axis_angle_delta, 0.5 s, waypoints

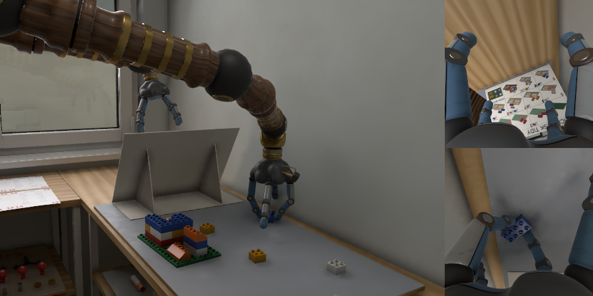R 834 -51 36, 0 0 -100, -71 71 0, 28, tips 0 -23 180, 146 0 158, 0 25 180, -145 1 159. L 725 556 253, 10 -23 -97, 92 38 0, 195, tips 0 110 179, 110 0 179, 0 -110 179, -110 0 179. Base. Camera 33 -1056 469, 52 84 -18, 85 -52 2

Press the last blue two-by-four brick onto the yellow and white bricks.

right position: -5.8 0.7 7.2; rotation: 0.00 0.03 -1.00 7.6; gripper: 1.1; thumb: 0.0 1.7 -1.1; index: -1.5 0.0 1.1; middle: 0.0 -2.6 -1.6; ring: 1.4 -0.1 1.0
left position: 0.0 0.0 0.0; rotation: 1.00 0.04 -0.01 0.1
base: 0.0 0.0 0.0
